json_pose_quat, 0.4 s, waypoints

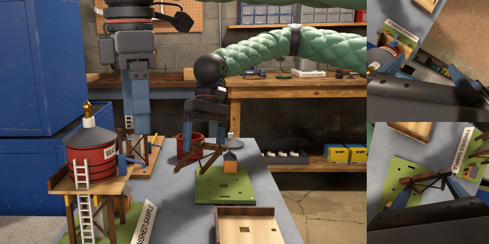R 654 -441 127, 21 32 -92, 94 19 28, 89. L 858 -160 298, 0 0 -100, 0 100 0, 110. Base. Camera 922 327 416, -26 -93 -26, -96 28 -2
{"right": {"position": [0.654, -0.441, 0.127], "rotation": [0.016, -0.604, -0.773, -0.194], "gripper": 0.089}, "left": {"position": [0.858, -0.160, 0.298], "rotation": [0.001, 0.000, -1.000, -0.001], "gripper": 0.110}, "base": [0.000, 0.000, 0.000]}

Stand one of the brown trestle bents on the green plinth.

{"right": {"position": [0.620, -0.425, 0.131], "rotation": [0.183, -0.705, -0.609, -0.314], "gripper": 0.079}}
